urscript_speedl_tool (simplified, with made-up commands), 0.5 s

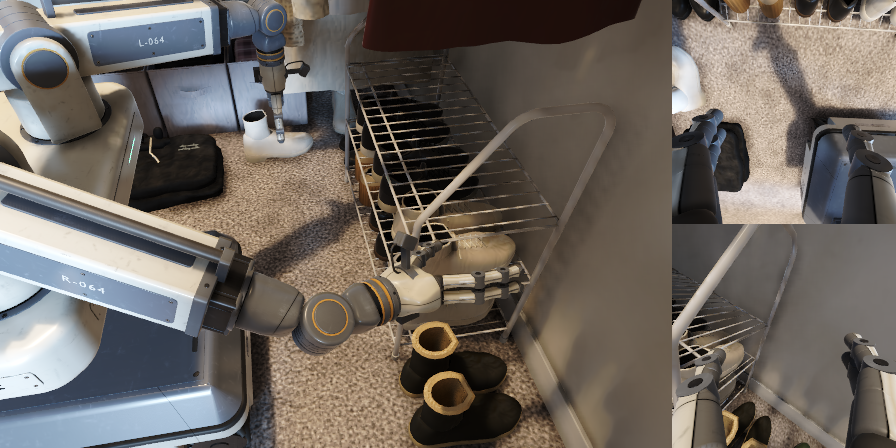R 185 525 413, 85 16 50, 52 -42 -75, 126, tips 0 -75 146, 12 74 147, -12 74 147. L -147 640 946, 0 100 0, 16 0 -99, 126, tips 0 75 145, 12 -74 147, -12 -74 147. Camera 1069, -1 73 68, 100 1 0

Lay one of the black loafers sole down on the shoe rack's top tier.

right: speedl(in_tool([-0.077, -0.036, 0.014, 0.00, 0.00, 0.00]), a=5)
right: rq_move(0)
right: set_thumb([0.000, 0.000, 0.000])
right: set_index([0.000, 0.000, 0.000])
right: set_middle([0.000, 0.000, 0.000])
left: speedl(in_tool([0.000, 0.000, 0.086, 0.00, 0.00, 0.00]), a=5)
left: rq_move(0)
left: set_thumb([0.000, 0.000, 0.000])
left: set_index([0.000, 0.000, 0.000])
left: set_middle([0.000, 0.000, 0.000])
